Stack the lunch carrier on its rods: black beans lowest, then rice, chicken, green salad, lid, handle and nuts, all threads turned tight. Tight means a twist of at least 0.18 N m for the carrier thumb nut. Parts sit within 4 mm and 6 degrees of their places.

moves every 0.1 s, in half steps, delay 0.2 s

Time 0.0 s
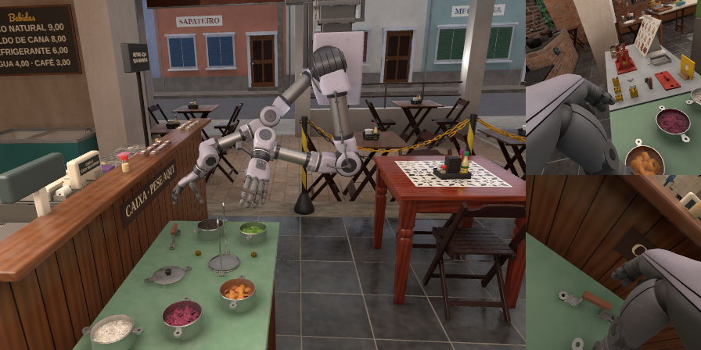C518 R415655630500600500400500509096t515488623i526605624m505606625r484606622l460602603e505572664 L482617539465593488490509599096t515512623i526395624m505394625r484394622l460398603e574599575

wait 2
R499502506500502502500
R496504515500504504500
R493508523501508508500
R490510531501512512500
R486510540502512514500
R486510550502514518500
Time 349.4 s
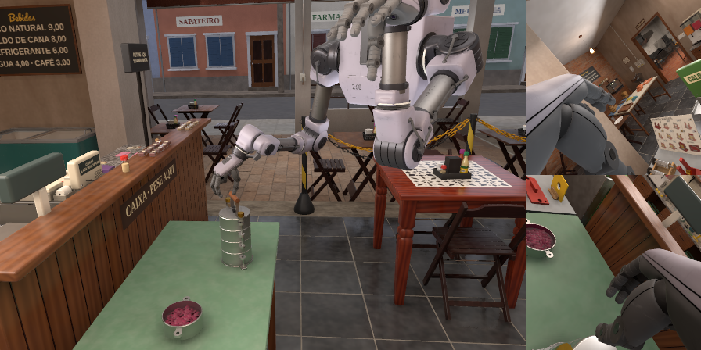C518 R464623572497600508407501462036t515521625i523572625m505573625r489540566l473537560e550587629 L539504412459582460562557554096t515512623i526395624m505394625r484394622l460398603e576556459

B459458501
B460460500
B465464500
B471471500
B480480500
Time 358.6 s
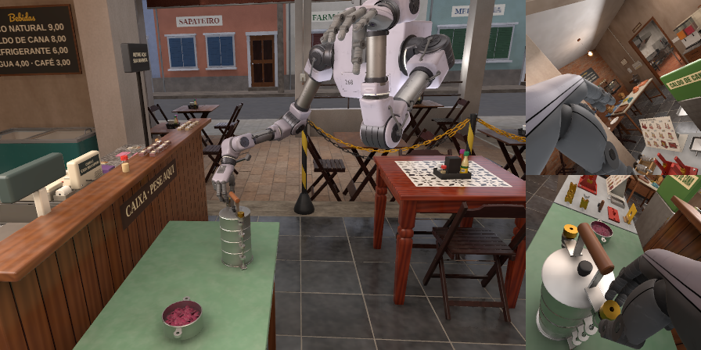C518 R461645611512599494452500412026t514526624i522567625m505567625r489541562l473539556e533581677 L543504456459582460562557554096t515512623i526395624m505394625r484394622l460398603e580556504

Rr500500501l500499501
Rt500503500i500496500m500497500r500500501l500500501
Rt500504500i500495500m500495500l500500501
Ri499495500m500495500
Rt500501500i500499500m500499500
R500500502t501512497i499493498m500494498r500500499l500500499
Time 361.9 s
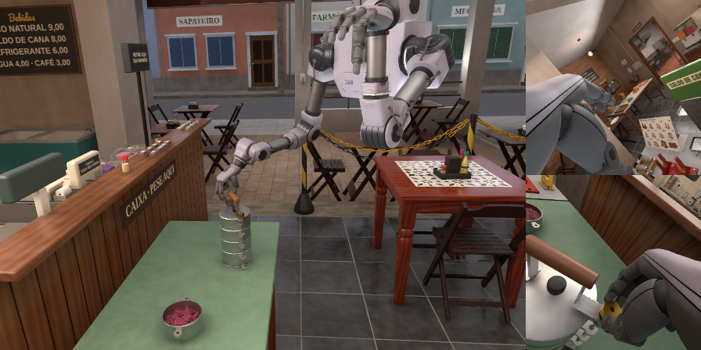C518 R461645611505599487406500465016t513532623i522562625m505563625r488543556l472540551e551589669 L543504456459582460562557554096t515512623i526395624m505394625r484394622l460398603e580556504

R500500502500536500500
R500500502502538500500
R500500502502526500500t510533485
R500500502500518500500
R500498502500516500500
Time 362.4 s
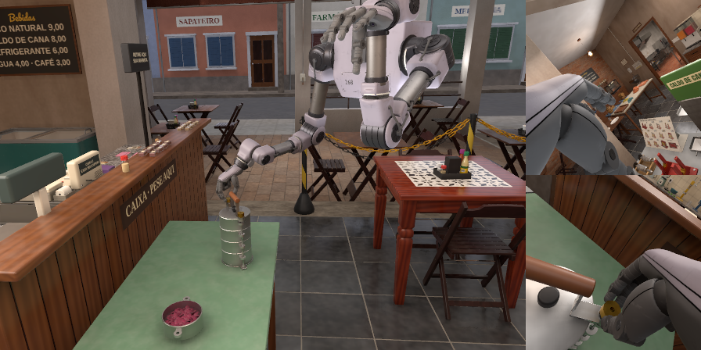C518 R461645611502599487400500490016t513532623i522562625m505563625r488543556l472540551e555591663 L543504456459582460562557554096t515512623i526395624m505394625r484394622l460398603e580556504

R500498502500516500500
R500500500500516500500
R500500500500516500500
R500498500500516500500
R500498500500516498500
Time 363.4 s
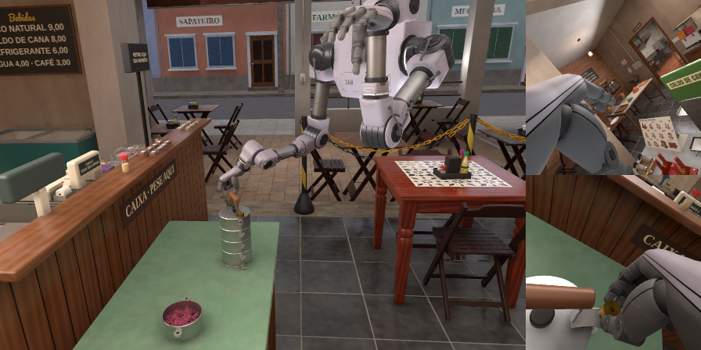C518 R461645611498599486400500509016t515531624i522562625m505563625r488543556l472540551e557593658 L543504456459582460562557554096t515512623i526395624m505394625r484394622l460398603e580556504

hold
R500500500500500500500t506521492i499489496m500490495
Rt501504499i500498499m500498499
Rt500499500i500501500m500501500
hold
Rt501500500i500501500
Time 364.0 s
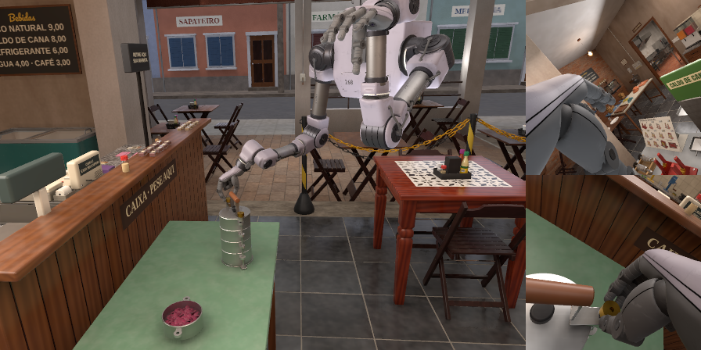C518 R461645611498599486400500508018t515530624i522563625m505564625r488543556l472540551e556593658 L543504456459582460562557554096t515512623i526395624m505394625r484394622l460398603e580556504

Rt501500500m500501500
Rt501497500i500504500m500504500
Rt500494500i501506500m500507500r500498504l500499503
Rr500499505l501498505
Rt500497500i500502500m500502500r500499505l501498506
R500494500t500503500i500497500m500497500r500498507l500499506
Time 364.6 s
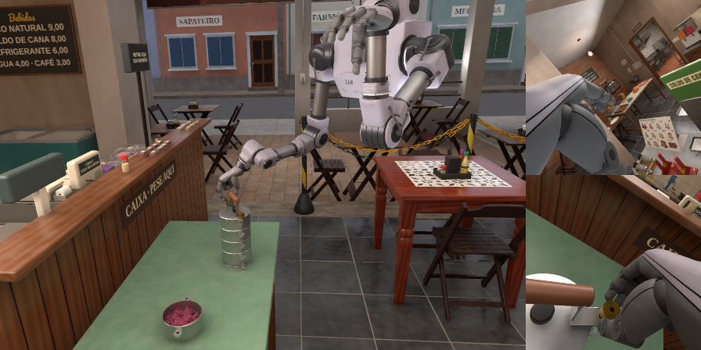C518 R461645611499599486400500509030t515525624i522569626m505570625r488542558l472540553e556593658 L543504456459582460562557554096t515512623i526395624m505394625r484394622l460398603e580556504

R500472498500498500500t500505500i499494500m500495500l500499504
R502446496500496500500m500495500r500499504
R504422485500490504500t500504500i499494500m500495500
R509412475503482510500t500503500i499494500m500495500
R516428462504474516500t500503501i499494500m500495500
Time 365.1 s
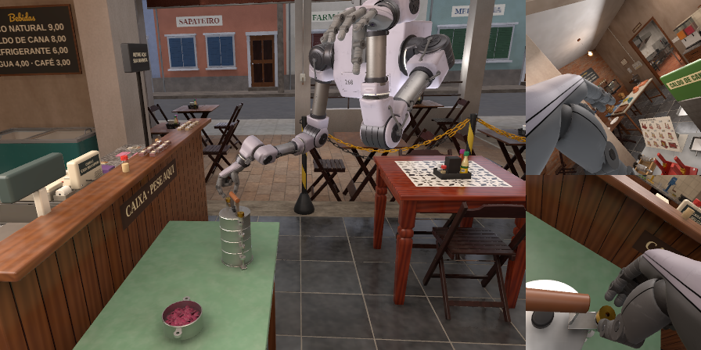C518 R461637610498599486400499507023t515528624i522565626m505566625r489540566l473537560e556592660 L543504456459582460562557554096t515512623i526395624m505394625r484394622l460398603e580556504

R519454456502468518500t500503501i499494500m500495500
R519470454500466518500t500504500i499494500m500495500
R517476456498468518500t500506500i499493500m500494500
R519480456498468518500t500507500i499494500m500494500
R519480456496466519500t500506500m500494500
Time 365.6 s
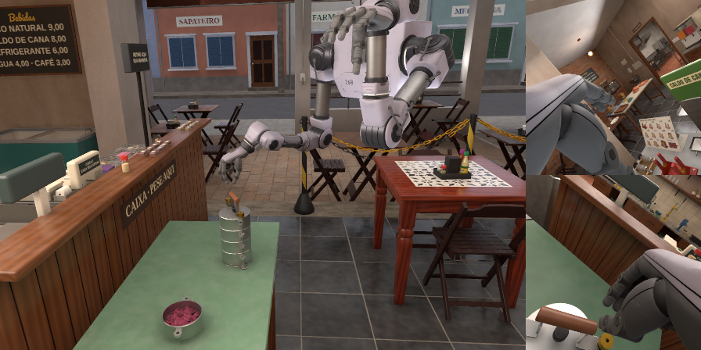C518 R465621599486598486403484480009t515533625i521556626m505558626r489540566l473537560e563594655 L543504456459582460562557554096t515512623i526395624m505394625r484394622l460398603e580556504

R517480456494468517500t500506500m500495500
R516480460494470517500t500505499i500497499m500498499
R514484466496476515500t501515495i499493497m500493497r500500498l500501498
R510490479497484508500t502521491i499489495m500491495r500500497l500500497
R505494487496490504500t502519492r500500497
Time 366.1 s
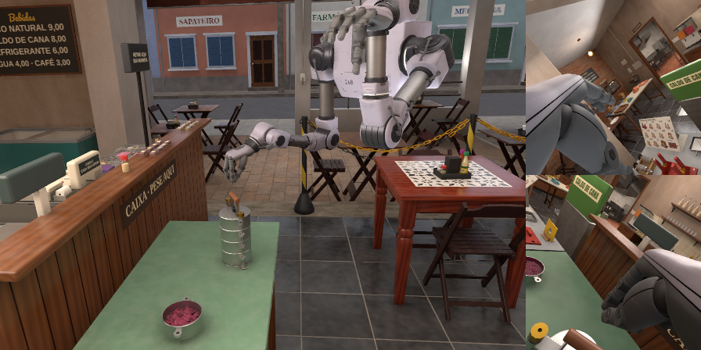C518 R469616588476595478416468455000t515540625i521551626m505551626r489540566l473537560e568594652 L543504456459582460562557554096t515512623i526395624m505394625r484394622l460398603e580556504

Rt502509497i500494498m500497499r500500497l500500498
Rt501501499i500498499m500501500r500500497l500500498
Ri500498499r500500497l500500498
Rr500501498l500501498
hold
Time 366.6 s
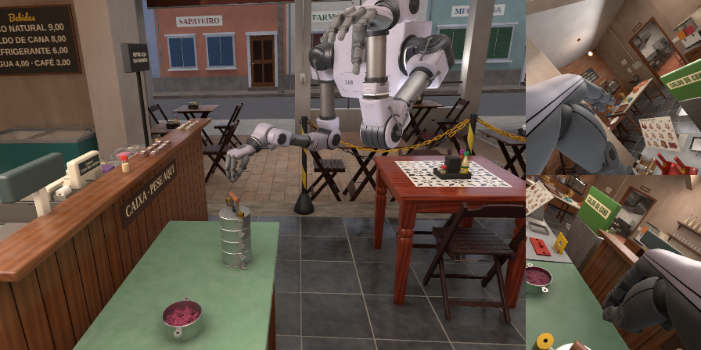C518 R470615584473593475422464449000t515542624i521552626m505550625r489540560l473538555e569594651 L543504456459582460562557554096t515512623i526395624m505394625r484394622l460398603e580556504

R500502500m500499500
hold
Rr500500501
hold
Rl500500501
hold
B497500495
B488498482
R502502502 B476497464
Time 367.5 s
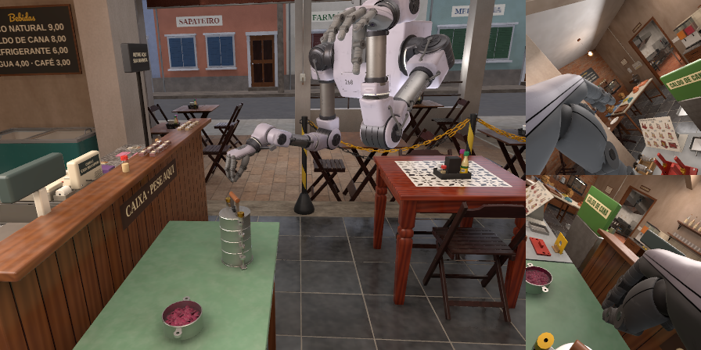C518 R470615585474593475422464449000t515541624i521552625m505550625r488541560l473539555e569594652 L542504456459582460562557554096t515512623i526395624m505394625r484394622l460398603e580556504

R503502506 B466496449
B461496441
B461496441
B465497447
B475498462
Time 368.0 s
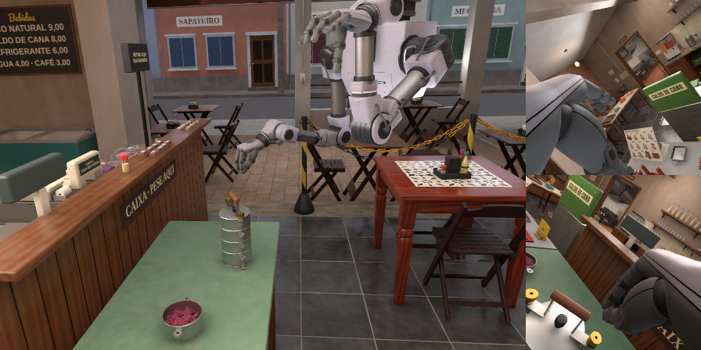C518 R479615614470593479415464461000t515541624i521552625m505550625r488541560l473539555e586594666 L532504476454582467569557544096t515512623i526395624m505394625r484394622l460398603e576556518

B487499479
hold
hold
hold
hold
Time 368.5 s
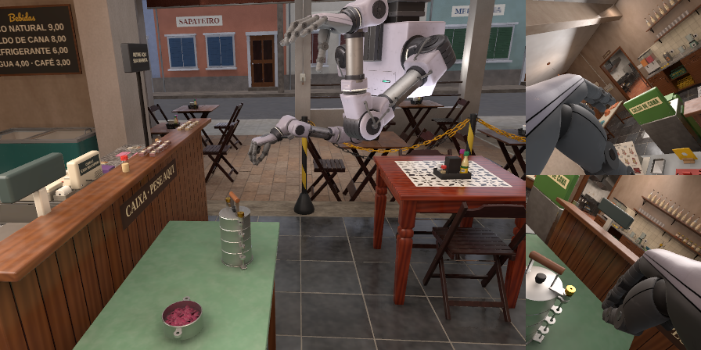C518 R490615637468593482411464472000t515541624i521552625m505550625r488541560l473539555e602594676 L525504494450582472574557535096t515512623i526395624m505394625r484394622l460398603e574556530

hold
hold
R500508500e500508500 L500508500e500508500
R500520500e500520500 L500520500e500520500
R500532500e500534500 L500532500e500532500
R500542500e500540500 L500542500e502542500
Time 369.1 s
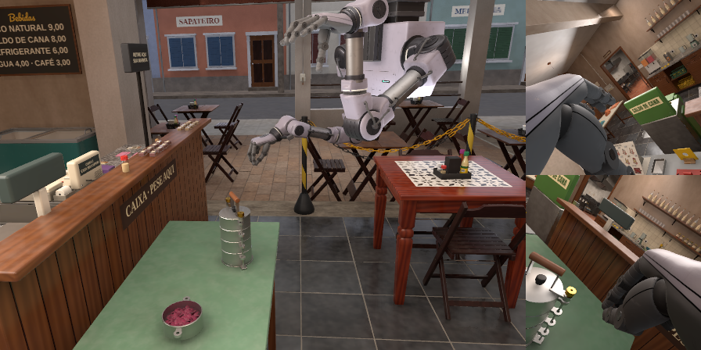C518 R489616636468593482411464471000t515541624i521552625m505550625r488541560l473539555e602596675 L525506494450582472574557536096t515512623i526395624m505394625r484394622l460398603e574558530

R500552500e502542500 L500552500e506552503
R500548500e502540500 L500548500e504548502
R500542500e500540500 L500542500e500542500
R500538500e500540500 L500538500e498540500
R500540500i500497499e500540500 L500540500e500540500
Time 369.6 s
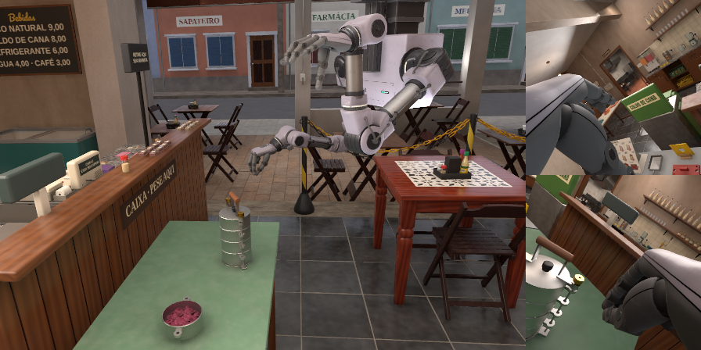C518 R489627636468593482411464471000t515541624i521552625m505550625r488541560l473539555e602605675 L525517494450582472574557536096t515512623i526395624m505394625r484394622l460398603e575569530

R500542500e500540500 L500540500e500540500
R500540500e500540500 L500540500e500540500
R500538500e500540500 L500538500e500540500
R500538500e500540500 L500540500e500540500
R500540500e500540500 L500540500e500540500
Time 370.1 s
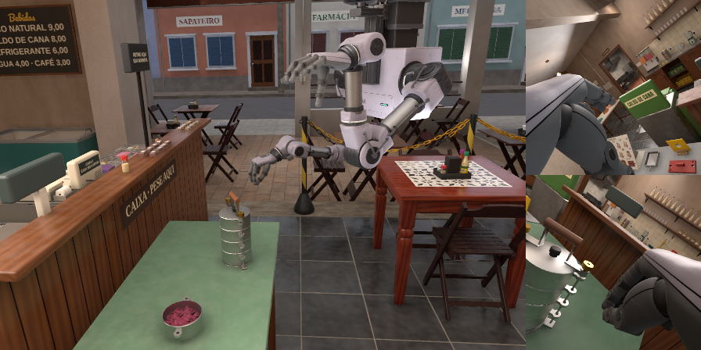C518 R489639636468593482411464471000t515541624i521552625m505550625r488541560l473539555e602616675 L525528494450582472574557536096t515512623i526395624m505394625r484394622l460398603e575580530

R500538500e500540500 L500538500e498538500
R500538500e500540500 L500536500e498538500
R500534500e500540500 L500534500e496534498
R500522500e498536500 L500522500e494524497
R500508500 L500508500
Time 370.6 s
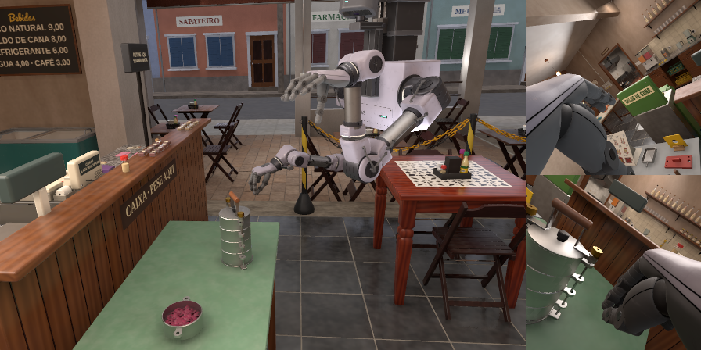C518 R489649636468593482411464471000t515541624i521552625m505550625r488541560l473539555e602627675 L525539494450582472574557536096t515512623i526395624m505394625r484394622l460398603e575591530

L500502500
hold
hold
hold
R501510488498492504500
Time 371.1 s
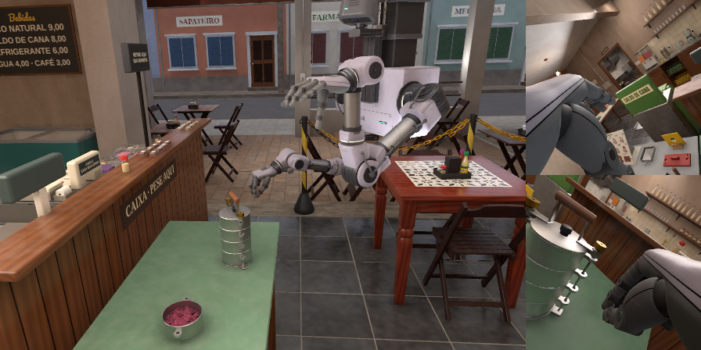C518 R489652637468593482411464471000t515541624i521552625m505550625r488541560l473539555e602631675 L525542494450582472574557536096t515512623i526395624m505394625r484394622l460398603e574594530

R503522475497484510500
R506532465498476514500
R505540457496470517500
R503542455492468517500
R503542453492466517500
